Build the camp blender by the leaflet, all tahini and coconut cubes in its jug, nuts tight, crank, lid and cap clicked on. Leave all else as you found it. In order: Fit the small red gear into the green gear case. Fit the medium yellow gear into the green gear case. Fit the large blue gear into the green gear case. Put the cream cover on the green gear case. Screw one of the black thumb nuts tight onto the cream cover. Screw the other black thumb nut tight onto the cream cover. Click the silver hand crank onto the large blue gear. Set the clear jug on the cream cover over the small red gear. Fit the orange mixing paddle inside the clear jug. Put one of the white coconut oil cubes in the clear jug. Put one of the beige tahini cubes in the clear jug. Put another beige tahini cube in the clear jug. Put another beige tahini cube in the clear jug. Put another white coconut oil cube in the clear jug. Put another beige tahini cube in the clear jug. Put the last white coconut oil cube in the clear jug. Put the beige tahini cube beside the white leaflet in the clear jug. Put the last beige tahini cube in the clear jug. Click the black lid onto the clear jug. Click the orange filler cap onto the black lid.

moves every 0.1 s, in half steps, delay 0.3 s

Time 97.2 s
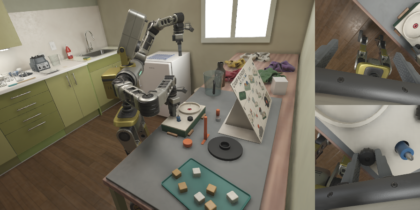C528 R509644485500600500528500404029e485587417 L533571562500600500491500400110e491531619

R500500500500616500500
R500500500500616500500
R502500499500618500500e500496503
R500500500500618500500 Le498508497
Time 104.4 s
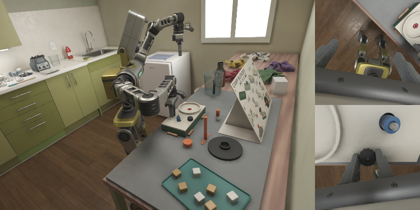C528 R510644484500600500445500416031e485587417 L533571562500600500491500400110e491532619

R500500500500592500500
R500500500500544500500
hold
hold
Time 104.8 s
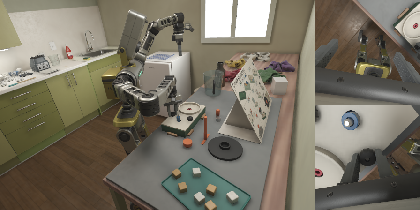C528 R510644484500600500401500487031e485587417 L533571562500600500491500400110e491532619

R500500500500500500513
hold
hold
hold
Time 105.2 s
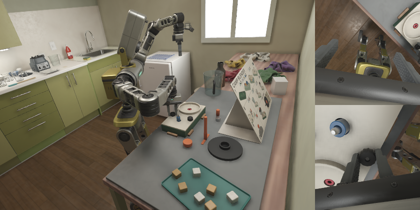C528 R510644484500600500400500498031e485587417 L533571562500600500491500400110e491532619

R500500500500492500500
R500500500500452500500
R500500500500408500500e500496500
R500500500500388500500
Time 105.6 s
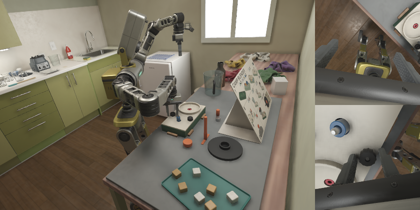C528 R510644484500600500400500498044e485587417 L533571562500600500491500400110e491532619

R500500500500384500500
R500500500500382500500e500498500
R500500500500382500500
R500500500500382500500
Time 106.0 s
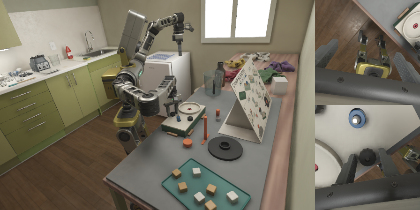C528 R510644484500600500423500436044e485587417 L533571562500600500491500400110e491531619

R500500500500382500500
R500500500500384500500e499496498
R500500500500384500500
R500500500500382500500
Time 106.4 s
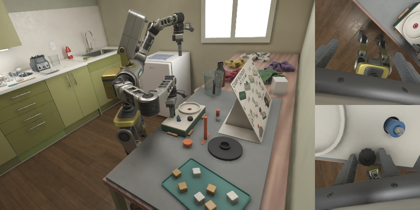C528 R510644484500600500489500401044e485587417 L533571562500600500491500400110e491531619

R500500500500382500500
R500500500501384502500e498500497
R500500500501384502500
R500500500500382500500
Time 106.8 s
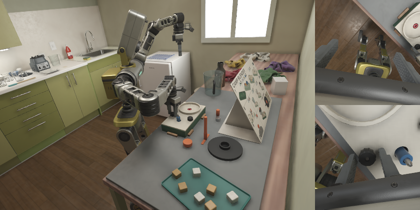C528 R510644484500600500570500428044e485587417 L533571562500600500491500400110e491531619

R500500500500382500500e501498502
R500500500500384500500
R500500500500384500500
R500500500500382500500
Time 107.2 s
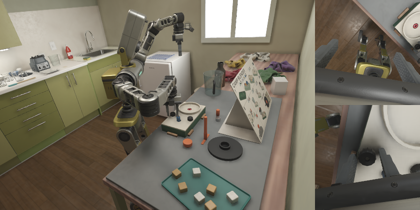C528 R510644484500600500598500518044e485587417 L533571562500600500491500400110e491531619

R500500500500382500500e499496498
R500500500500384500500
R500500500500384500500
R500500500500382500500
